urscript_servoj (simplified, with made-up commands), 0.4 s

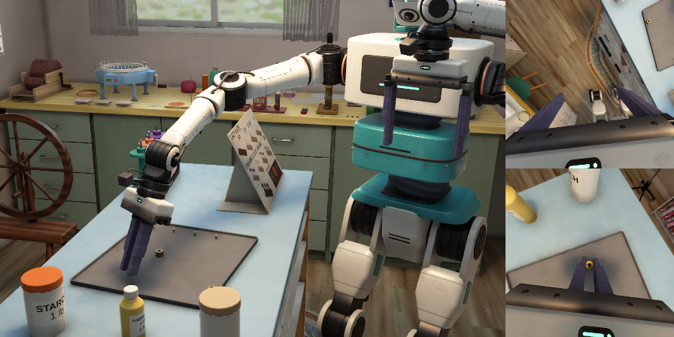R joints 81 30 -106 41 -91 51 27, 704 -363 792, 37 -8 -93, -19 -98 1, 17. L joints 122 39 -96 102 -62 98 -116, 410 161 1100, 0 0 -100, 0 -100 0, 128. Torso joints 348. Base. Camera 1489 536 1419, -77 -55 -32, -59 81 1
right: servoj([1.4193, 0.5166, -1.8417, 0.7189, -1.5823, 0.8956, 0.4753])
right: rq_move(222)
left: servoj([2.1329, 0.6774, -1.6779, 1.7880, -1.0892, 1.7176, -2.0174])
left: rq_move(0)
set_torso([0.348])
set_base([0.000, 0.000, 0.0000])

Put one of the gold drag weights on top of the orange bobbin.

right: servoj([1.5754, 0.8155, -1.8906, 1.1794, -1.6904, 0.9640, 0.6715])
right: rq_move(255)
set_base([0.000, 0.000, 0.0006])
